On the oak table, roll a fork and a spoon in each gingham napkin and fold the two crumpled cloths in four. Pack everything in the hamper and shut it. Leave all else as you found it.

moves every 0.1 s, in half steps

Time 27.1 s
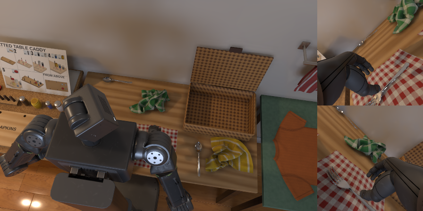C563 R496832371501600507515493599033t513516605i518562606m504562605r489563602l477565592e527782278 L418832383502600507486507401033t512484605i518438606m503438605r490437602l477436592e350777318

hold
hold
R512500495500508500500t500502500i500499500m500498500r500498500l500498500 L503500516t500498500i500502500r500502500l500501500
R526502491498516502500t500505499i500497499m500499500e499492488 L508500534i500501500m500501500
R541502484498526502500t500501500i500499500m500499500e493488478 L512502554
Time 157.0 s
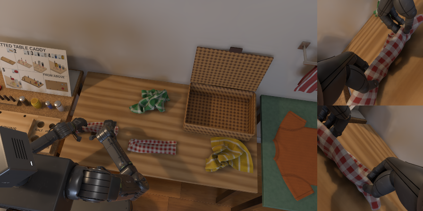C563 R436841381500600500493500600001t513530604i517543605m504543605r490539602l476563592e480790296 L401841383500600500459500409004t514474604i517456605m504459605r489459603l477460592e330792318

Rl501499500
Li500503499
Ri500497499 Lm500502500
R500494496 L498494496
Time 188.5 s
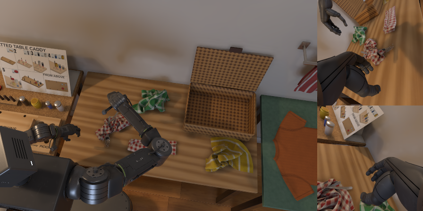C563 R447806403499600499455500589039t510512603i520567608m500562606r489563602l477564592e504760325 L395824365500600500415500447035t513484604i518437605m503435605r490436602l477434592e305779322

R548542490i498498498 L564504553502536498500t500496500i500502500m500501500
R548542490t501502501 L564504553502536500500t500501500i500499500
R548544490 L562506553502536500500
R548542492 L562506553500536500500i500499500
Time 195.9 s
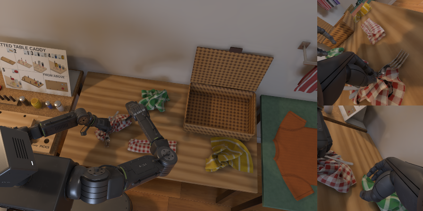C563 R467825400499600499455500589035t512515605i517563606m500563606r489563602l477565591e509761315 L432846382500600500400500497000t512465605i518456606m506457606r490462602l477460592e347781346

hold
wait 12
L496492498
L494486498
L490478500
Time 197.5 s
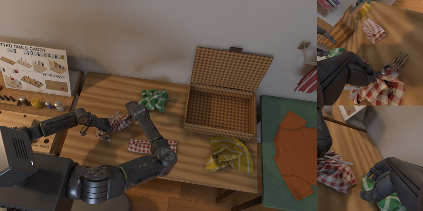C563 R467825400499600499455500589035t512515605i517563606m500563606r489563602l477565591e509761315 L431845382500600500400500497000t512465605i518456606m505457606r490462602l477460592e347781347

L488474503
L486470503
L486470503
L482472503
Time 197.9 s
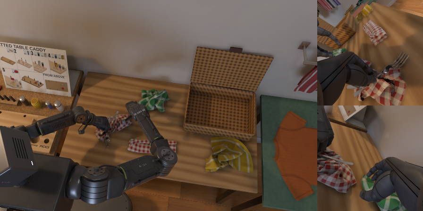C563 R467825400499600499455500589035t512515605i517563606m500563606r489563602l477565591e509761315 L430841382500600500400500497000t512465605i518456606m505457606r490462602l477460592e344780347

L476476505
L474478505
L470482507
L470484507
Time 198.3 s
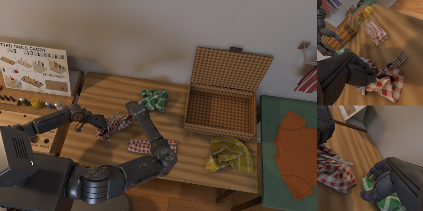C563 R467825400499600499455500589035t512515605i517563606m500563606r489563602l477565591e509761315 L426837383500600500400500497000t512465605i518456606m505457606r490462602l477460592e340779348

L468488507
L470488505
L472490503
L476490503
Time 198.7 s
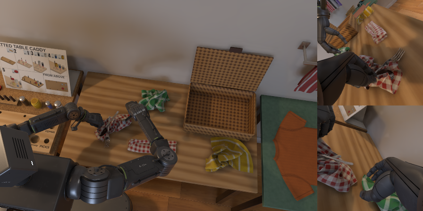C563 R467825400499600499455500589035t512515605i517563606m500563606r489563602l477565591e509761315 L422836385500600500400500497000t512465605i518456606m505457606r490462602l477460592e336778348

L482492503
L488496503
hold
hold
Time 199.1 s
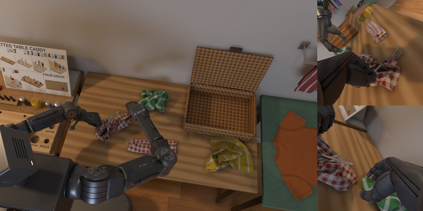C563 R467825400499600499455500589035t512515605i517563606m500563606r489563602l477565591e510761315 L419835385500600500400500497000t512465605i518456606m505457606r490462602l477460592e334778348

L498498498
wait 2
R492498496500496500500t500501500i500498500m501498500r500496500l500496500 L492500500
R488498495500490500500t501509499i500494499m501496500 L486500503
R480500493500484500500t500502500i500496500r500499500l500497500 L480502505
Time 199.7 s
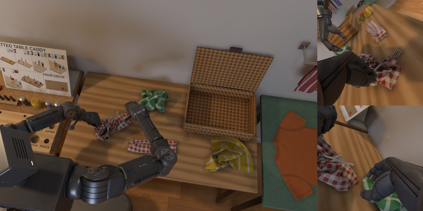C563 R466825400499600499452500588028t513519604i517560605m501561606r489560602l477562591e509761315 L418835386500600500400500497000t512465605i518456606m505457606r490462602l477460592e334777348

R476500491500478500500t501506499i500496499m501496499r500498500l500498500 L474504507
R473502489500476500500t500499500i501500500m501499499 L470504509
R471500489500474500500i500501500 L468506509
R471500489500474500500i500501500 L468506509
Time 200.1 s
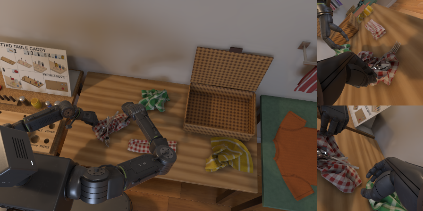C563 R462826399499600499441500581026t513520604i518559605m502559605r489559602l477561591e509761317 L414836387500600500400500497000t512465605i518456606m505457606r490462602l477460592e331777348

R471500489500474500500 L470506509
R471502489500476500500 L470506509
R471502489500476500500m501500500 L468506511
R471502489500474500500 L468508511
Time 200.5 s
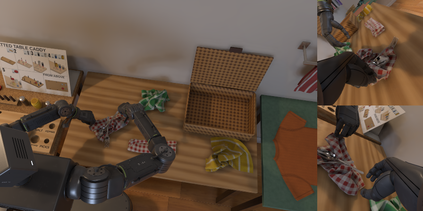C563 R458826397500600499431500572027t513519604i518559605m503559605r489559602l477561591e508761318 L409837389500600500400500497000t512465605i518456606m505457606r490462602l477460592e329776348

R471500489502474500500 L470510511
R471500489502474500500 L472510511
R471500489500474500500 L472512511
R471502489500474500500 L472512511
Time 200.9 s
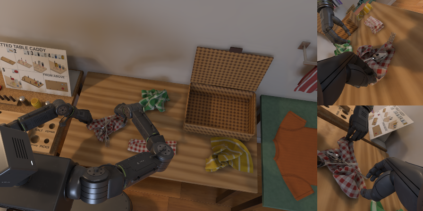C563 R454826396500600500421500561027t513519604i518559605m503559605r489559602l477561591e506762320 L405839391500600500400500497000t512465605i518456606m505457606r490462602l477460592e327776347

R471502489500474500500 L472514511
R471502489500476500500 L474514511
R473502489500476500500 L474516511
R473502489500476500500 L476514509
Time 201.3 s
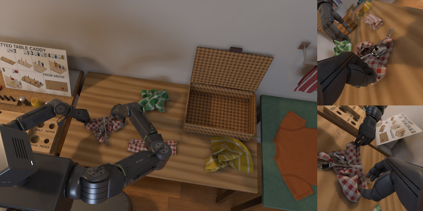C563 R449827394500600500413500550027t513519604i518559605m503559605r489559602l477561591e504762322 L401842393500600500400500497000t512465605i518456606m505457606r490462602l477460592e326776347

R475500489500478500500e489498517 L478512509e496494504
R480500491500482500500 L482510507m499512493
R484500493500486500500 L486508507
L490506502
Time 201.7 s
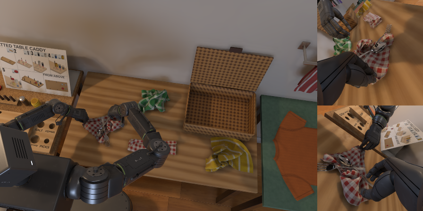C563 R446827393500600500409500541027t513519604i518559605m503559605r489559602l477561591e503762324 L398843395500600500400500497000t512464605i518456606m503457606r490462602l477460592e325775347

hold
R498498498500498500500
hold
hold
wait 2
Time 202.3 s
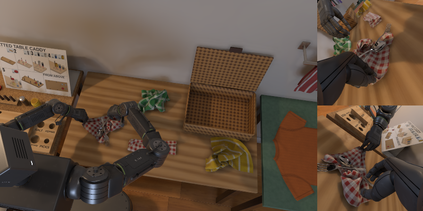C563 R446827393500600499408500540027t513519604i518559605m503559605r489559602l477561591e502762324 L398844395500600500400500497000t512464605i518456606m503457606r490462602l477460592e325775347

hold
Re502506502 L500496498e496506502
Re504512502 Le492512504
Re508516502 Le490518504
R498496498e508518502 Le488522505
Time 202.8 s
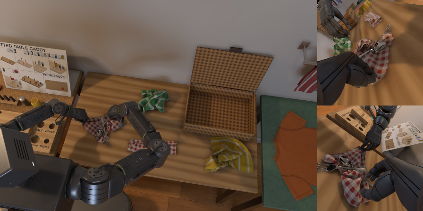C563 R446827393500600499408500540027t513519604i518559605m503559605r489559602l477561591e503764324 L398843395500600500400500497000t512464605i518456606m503457606r490462602l477460592e324777348

Re510522502 Le486526505
Re512526501 Le484530507
Re512528503 Le484532509
Re512530503 Le484534509
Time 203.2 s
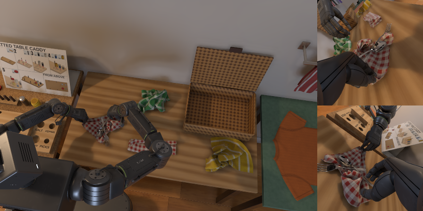C563 R446827393500600500408500540027t513519604i518559605m503559605r489559602l477561591e505767324 L398843395500600500400500497000t512464605i518456606m503457606r490462602l477460592e322781348

Re512532503 Le484536509
Re512534503 Le484538509
Re512536503 Le484538509
Re510536506 Le486538511
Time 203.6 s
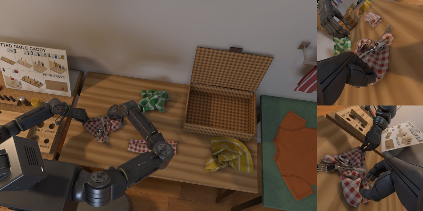C563 R446827393500600500408500540027t513519604i518559605m503559605r489559602l477561591e507772325 L398843395500600500400500497000t512464605i518456606m503457606r490462602l477460592e319787350

R500498498e510536506 Le486540511
Re510536506 Le488540511
R500498498e508536506 Le490540510
Re506536506 Le490538510
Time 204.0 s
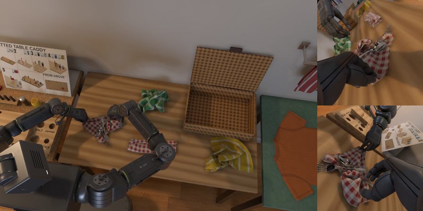C563 R446827393500600500408500540027t513519604i518559605m503559605r489559602l477561591e509778325 L398843395500600500400500497000t512464605i518456606m503457606r490462602l477460592e317793351

Re506534506 Le492538510
Re506532506 Le492536510
Re504530506 Le494532510
R500500498e502526506 L498500500e496526508
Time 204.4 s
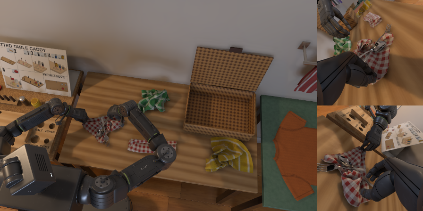C563 R446827393500600500408500540027t513519604i518559605m503559605r489559602l477561591e511783326 L398843395500600500400500497000t512464605i518456606m503457606r490462602l477460592e315799353

Re502522506 Le496522506
hold
Re500512504 Le500512504
R498500498 L500500498
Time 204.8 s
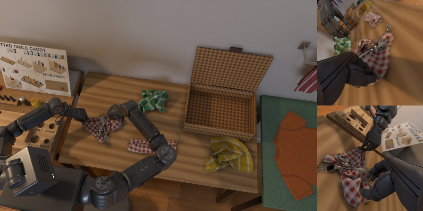C563 R446827393500600500408500540027t513519604i518559605m503559605r489559602l477561591e511786326 L398843395500600500400500497000t512464605i518456606m503457606r490462602l477460592e315802354

hold
hold
hold
R498504502500504502500t500503500i500498500m500497500r500497500l500496500
R496506508502510502500t500504500i500496500m500495500r500496500l500495500
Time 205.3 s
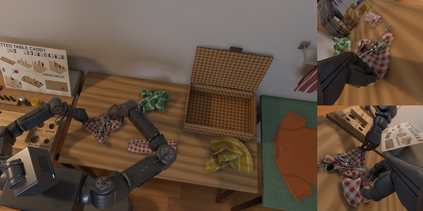C563 R446827394500600499409500540025t513521604i518558605m503558605r489558602l476559591e511786326 L398843395500600500400500497000t512464605i518456606m503457606r490462602l477460592e315802354

R493510514502516502500t500504500m500495500r500496500l500495500
R491514518504522504500t500504500i500496500m500495500r500496500l500495500
R491516520504524504500t500503500i500496500m500495500r500496500l500495500
R491516522504526504500t500503500i500496500m500495500r500496500l501495500
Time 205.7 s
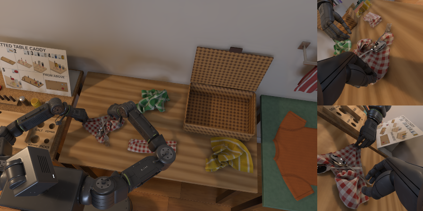C563 R444830397498600501414497551014t513525604i518553605m503551605r489553602l476553592e510788326 L398844395500600500400500497000t512464605i518456606m503457606r490462602l477460592e315802354

R491516524504526504500t500503500i500496500m500495500r500496500l501495500
R491516524504526504500t500504500i500496500m500495500r500496500l500495500
R489516523504524504500t500504500i500496500m500495500r500496500l500496500
R489518523504524504500t500504500i500496500m500495500r500496500l500495500
